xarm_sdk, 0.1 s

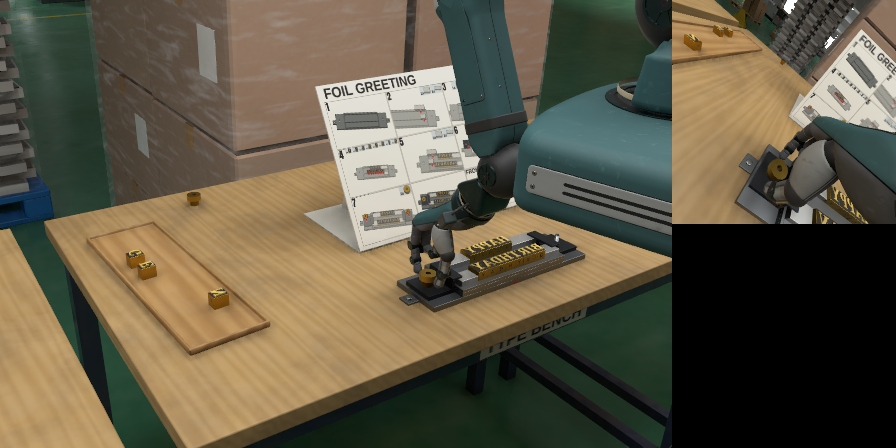R 386 -57 890, 2 6 -100, 95 -30 0, 23, tips 15 20 124, 16 73 126, 6 44 74. Base. Camera -173 787 1450, 60 -67 -43, -74 -67 1
arm.set_servo_cartesian([386.1, -57.1, 890.3, -180.0, -3.5, 72.3])
arm.set_gripper_position(202)
arm.move_thumb(14.6, 20.4, 124.2)
arm.move_index(15.6, 72.6, 125.6)
arm.move_middle(6.5, 43.7, 74.0)
base.move(0.0, 0.0, 0.0)

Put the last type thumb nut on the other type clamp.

arm.set_servo_cartesian([386.1, -57.1, 893.3, -180.0, -3.6, 72.4])
arm.set_gripper_position(205)
arm.move_thumb(14.1, 19.7, 124.2)
arm.move_index(15.1, 73.0, 125.6)
arm.move_middle(6.5, 43.6, 74.4)
base.move(0.1, 0.0, 0.0)
